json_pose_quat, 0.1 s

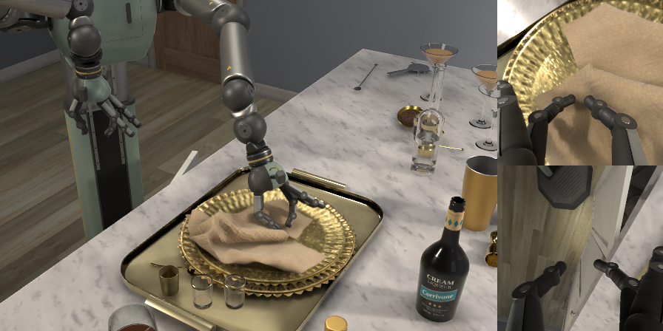R 417 -133 172, 0 -1 -100, 58 82 -1, 42, tips 0 -31 145, 23 103 129, 0 29 147, -23 99 132. L 819 181 37, 48 11 -87, -7 -98 -17, 12, tips 0 15 145, 23 -101 131, 0 -15 147, -23 -98 133. Camera 1801 -417 861, -77 40 -50, 46 89 0
{"right": {"position": [0.417, -0.133, 0.172], "rotation": [0.001, 0.302, 0.953, -0.005], "gripper": 0.042, "thumb": [0.000, -0.031, 0.145], "index": [0.023, 0.103, 0.129], "middle": [0.000, 0.029, 0.147], "ring": [-0.023, 0.099, 0.132]}, "left": {"position": [0.819, 0.181, 0.037], "rotation": [0.072, -0.966, 0.052, -0.243], "gripper": 0.012, "thumb": [0.000, 0.015, 0.145], "index": [0.023, -0.101, 0.131], "middle": [0.000, -0.015, 0.147], "ring": [-0.023, -0.098, 0.133]}}

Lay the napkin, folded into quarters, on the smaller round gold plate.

{"right": {"position": [0.418, -0.133, 0.172], "rotation": [0.000, 0.302, 0.953, -0.006], "ring": [-0.023, 0.103, 0.128]}, "left": {"position": [0.817, 0.180, 0.030], "rotation": [0.074, -0.967, 0.054, -0.238], "gripper": 0.027, "thumb": [0.000, 0.030, 0.148], "index": [0.023, -0.104, 0.128], "middle": [0.000, -0.016, 0.147], "ring": [-0.023, -0.102, 0.129]}}
